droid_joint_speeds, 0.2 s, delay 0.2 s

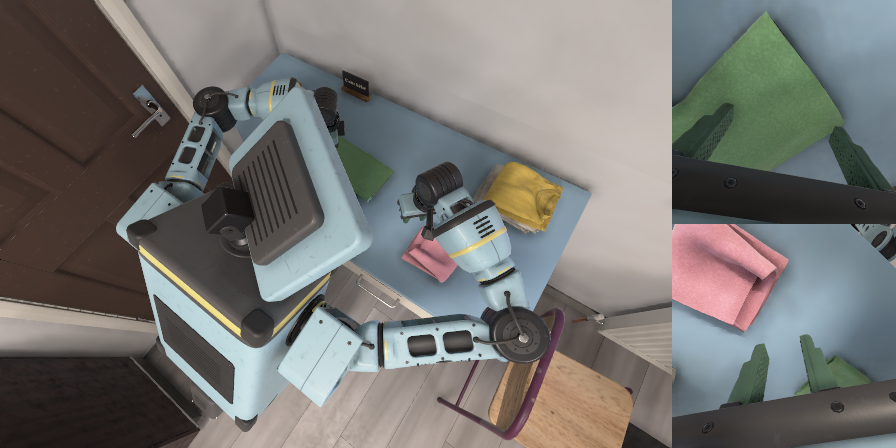R joints 132 56 -81 117 106 -95 19, 448 -229 959, 0 14 -99, -70 71 10, 34. L joints 127 28 -94 89 89 -88 5, 577 140 861, 8 4 -100, 82 57 9, 100. Torso joints 323. Base. Camera 99 -324 1746, 26 30 -92, 58 -81 -10

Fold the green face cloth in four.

[0.00, 0.00, 0.00, 0.00, 0.00, 0.00, 0.00, 0.69, -0.03, 0.01, 0.07, -0.12, 0.12, -0.06, 0.45, 0.15, 0.000, 0.000, 0.000, 0.00]
